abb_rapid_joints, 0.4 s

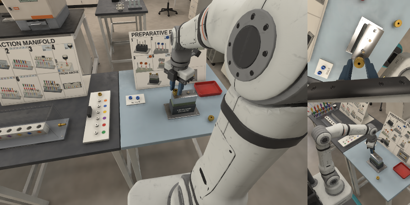R joints 3 1 118 -1 61 -127, 448 -19 994, 0 -1 -100, -83 -56 0, 31. Torso joints 393. Camera 2 139 1423, 67 -9 -74, -14 -99 0
MoveAbsJ [2.5,1.1,117.7,-0.6,61.0,-126.5], vmax, fine, tool0;
g_MoveTo 30.7;
Set_torso [393.3];

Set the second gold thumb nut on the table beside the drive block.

MoveAbsJ [2.6,0.9,118.0,-0.3,60.6,-70.3], vmax, fine, tool0;
